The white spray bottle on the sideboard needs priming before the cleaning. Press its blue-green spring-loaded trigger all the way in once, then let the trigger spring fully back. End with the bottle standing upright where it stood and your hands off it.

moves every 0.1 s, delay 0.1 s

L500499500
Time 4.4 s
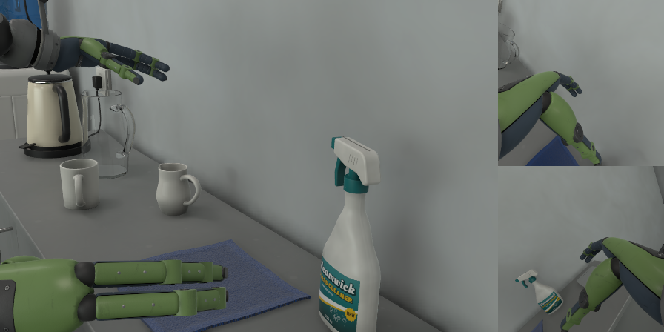C517 R479559355551537578586475456118t515472641i523610644m506610644e378479285 L459535486593534488488496401118t515527641i523390644m506390644e321485432

L509499499
L525498498498500500500
R499499499 L543498495497499499500
L558498491496498498500
L565500485496496497500
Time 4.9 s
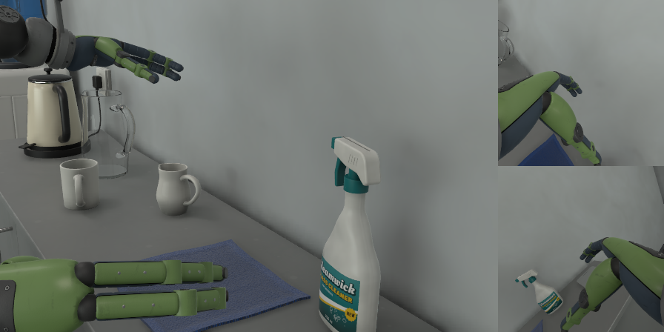C517 R479559355551537578586475456118t515472641i523610644m506610644e378478285 L469535485593534488489493401118t515527641i523390644m506390644e332481436

L568503479496495497500
L565506471495493497500
L560509464495492497500
L552510458495490498500
R499499500 L544511455496489499500
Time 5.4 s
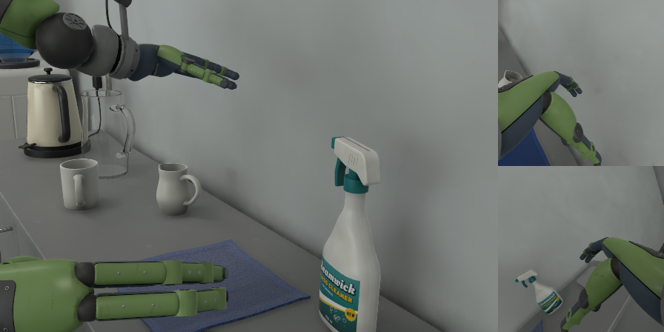C517 R479559355551537578586475456118t515472641i523610644m506610644e378478285 L493536476595530493497488401118t515527641i523390644m506390644e353475442

L536510452496489501500
L530510450495488503500
L525508449495488505500
L522507448495487507500
L518506447495487509500
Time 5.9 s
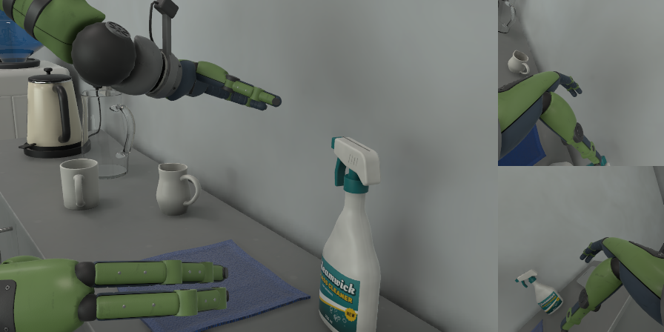C517 R479559355551537578586475456118t515472641i523610644m506610644e378478285 L508541456594534508515482403118t515527641i523390644m506390644e380476451

L515505445494487510500
L513504445493486512500
L511503445493485513500
L509502449493486514500
L506501456494488513500
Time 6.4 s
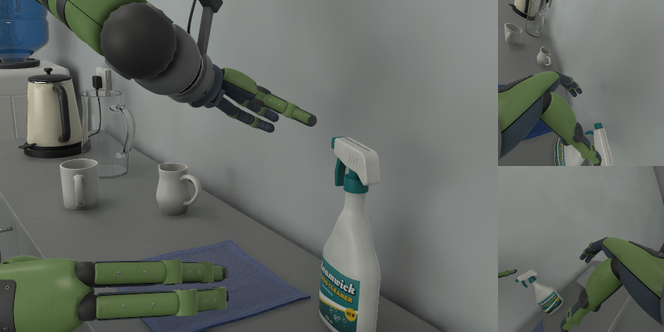C517 R479559355551537578586475456118t515472641i523610644m506610644e377478285 L514544435584549522537478410118t515527641i523390644m506390644e405483452

L503500468496491510500
hold
hold
L499499498
hold
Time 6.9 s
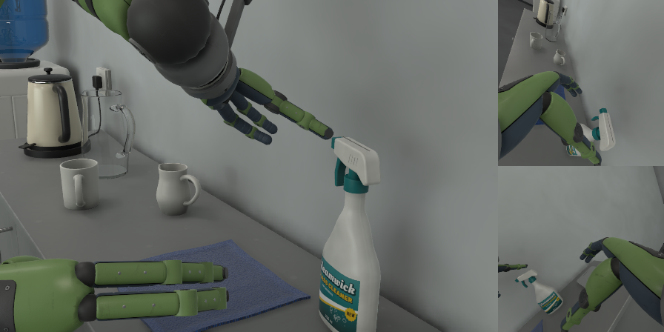C517 R479559355551537578586475456118t515472641i523610644m506610644e377478285 L514544427577557527546478414118t515527641i523390644m506390644e415486450

hold
hold
hold
L498498500
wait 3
L501500500m500501500
L512507502500499500500t500498501i500502500
L525516504t500490503i500507501m500504500
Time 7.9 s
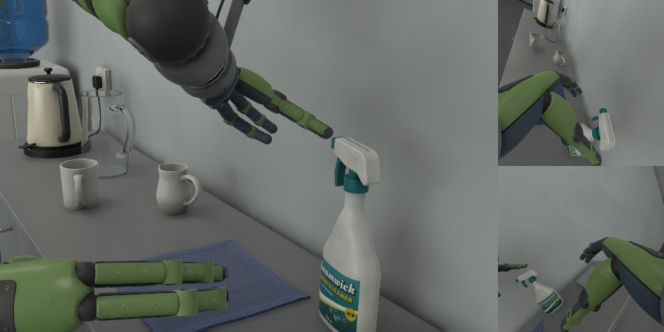C517 R479559355551537578586475456118t515472641i523610644m506610644e377478285 L515545427577557527546478414118t515527641i523390644m506390644e416486450

L538525506500498500500t500496501i500504500m500504500
L544529507t500491503i500508501m500506500
L543528508t500501500i500500499m500502500
L538524507t500496501i500501500m500501500
L530519506t500489502i500505501m500503501e527521499
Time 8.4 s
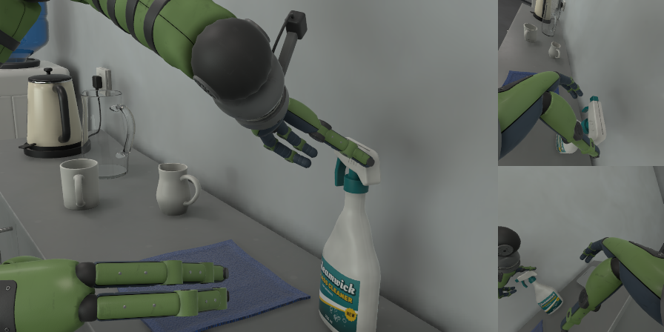C517 R479559355551537578586475456118t515472641i523610644m506610644e377478285 L529554430576558528548478415108t515519644i523397644m506396644e427493448

L523515504t500498499i500504500m500505500
L516510503i500503499m500505500
L510506501t500502499i500500499m500501499
L505502500499500499500t500485502i499510500m500506499
L502501499t500499501i500504500m500505500
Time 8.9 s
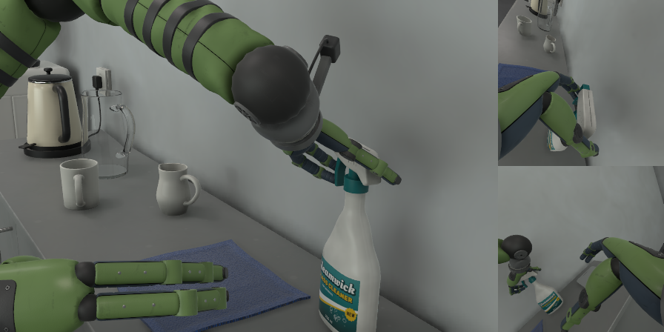C517 R479559355551537578586475456118t515472641i523610644m506610644e377478285 L538559431577558528548478415098t515515644i523402644m506401643e435500448

L501500497498500499500t500502500i500504500m500505500
L501500495498500499500t500502498i501503500m500501501
L501500494497500499500
L501500493497500499500t500497499i500505500m500501500
L501501495497500499500t500482506i499510499m500507499
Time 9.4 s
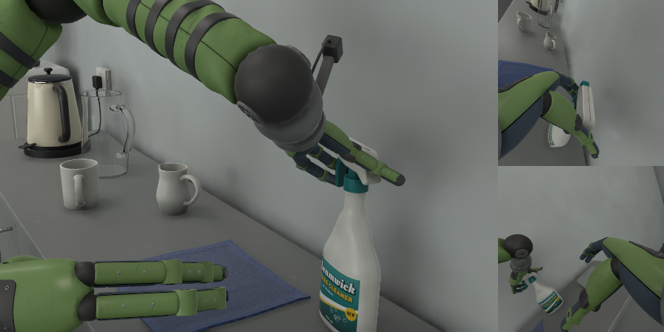C517 R479559355551537578586475456118t515472641i523610644m506610644e377478285 L539560430577557527547475416099t515518642i524406644m506402644e436500448

L501502495t500466508i498521498m500513498
L501501496498500499500t501455504i497529496m499517498
L500501496498500499500t501467501i497527496m499516498
Lt500474501i498527495m500514498
L499501499t501472500
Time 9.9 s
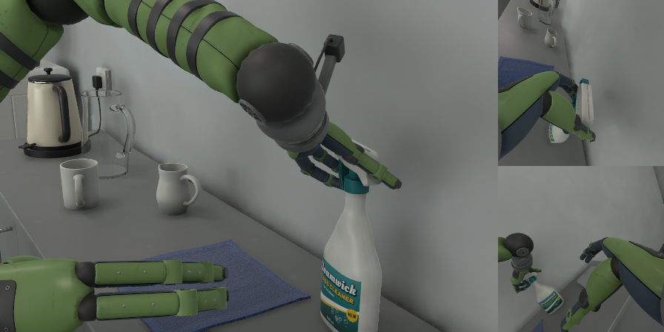C517 R479559355551537578586475456118t515472641i523610644m506610644e377478285 L539560428578557525547473416075t514500648i524412644m505409643e436500447

hold
Lt502468501
hold
hold
L498502502500500500500t501483502i497515499m500509499
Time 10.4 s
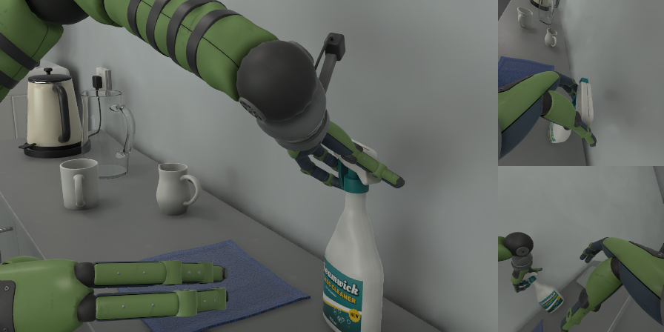C517 R479559355551537578586475456118t515472641i523610644m506610644e377478285 L540559428578557525547472416078t515503647i525412644m506408644e437500447

L497502504501500500500t499500500i500500501m500500501
L497501507502500501500t499500500i500499500m500499500
L496501509503500501500t499499499m500499500
L496501508503500501500t499497499i499501499m500502499
L496501508503500501500i499501500m500503500
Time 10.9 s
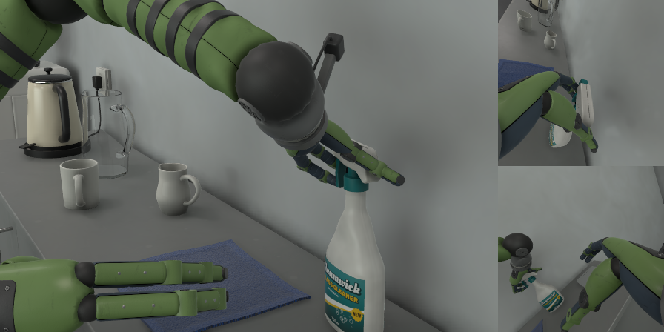C517 R479559355551537578586475456118t515472641i523610644m506610644e377478285 L539559430577558527547475415095t516513644i526406644m506400644e436500448

L497501506t499505501i499491500m500498500
L498501506t499513498i498484500m500493500
L498500503502500500500t499517495i497482499m500489499
R499499500 L496497501t499514493i498492499m500492499
L492495499i499500500m500498500
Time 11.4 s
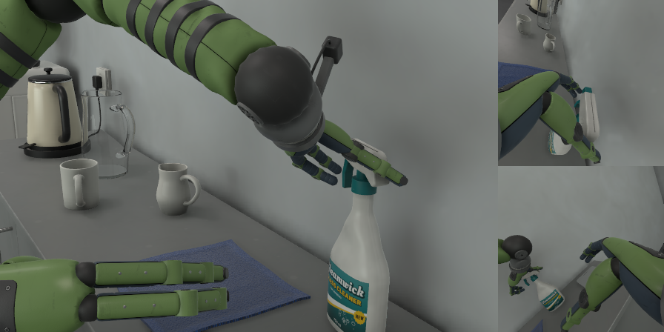C517 R479559355551537578586475456118t515472641i523610644m506610644e377478285 L538560431577558528548478415118t515528641i523387644m506389644e435500448

L488492498t500501500
L480487497t501496503
L471481495
L461474493t501498501
L453470492
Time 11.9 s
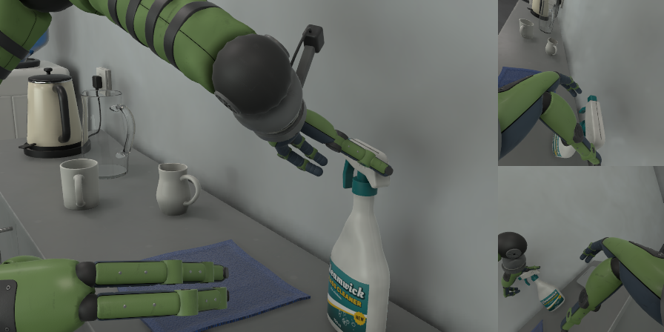C517 R479559355551537578586475456118t515472641i523610644m506610644e377478285 L532556431577557528547478415118t515527641i523389644m506389644e431496448

L449467491
L448467491
L451468491
L457472493
L470481495
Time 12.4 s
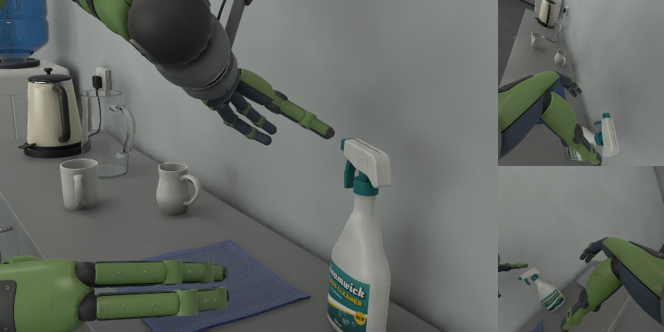C517 R479559355551537578586475456118t515472641i523610644m506610644e377478285 L512543427577557528547478415118t515528641i523389644m506389644e416486449

hold
L493496499
hold
hold
hold
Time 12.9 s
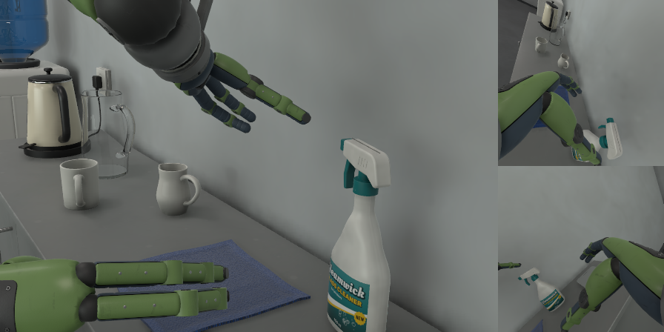C517 R479559355551537578586475456118t515472641i523610644m506610644e378478285 L507540426577557528547478415118t515528641i523389644m506389644e409483449

hold
hold
hold
hold
hold
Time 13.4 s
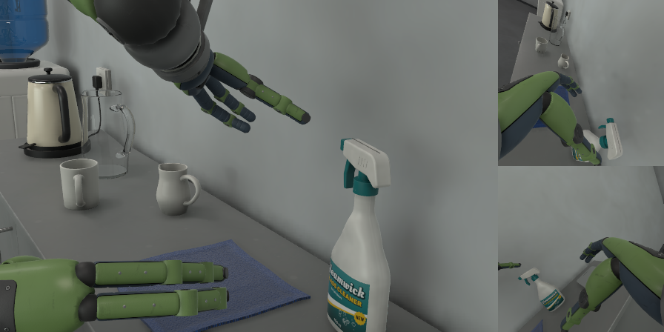C517 R479559355551537578586475456118t515472641i523610644m506610644e377478285 L507540426577557528548478415118t515528641i523389644m506389644e409483449

hold
hold
hold
hold
hold
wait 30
done
